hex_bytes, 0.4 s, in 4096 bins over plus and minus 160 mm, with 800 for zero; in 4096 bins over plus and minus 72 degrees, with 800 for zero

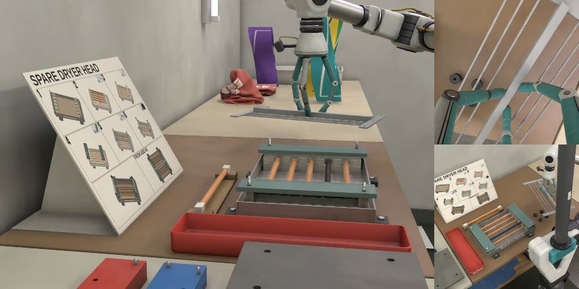R 236 235 1472, 1 100 2, 45 -2 89, 27, tips 0 -9 197, 22 13 199, -22 13 200. Camera 325, 0 21 98, 100 0 0

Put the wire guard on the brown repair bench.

8789FDAF17FD7FD6DEEDA800800800800800800800800800
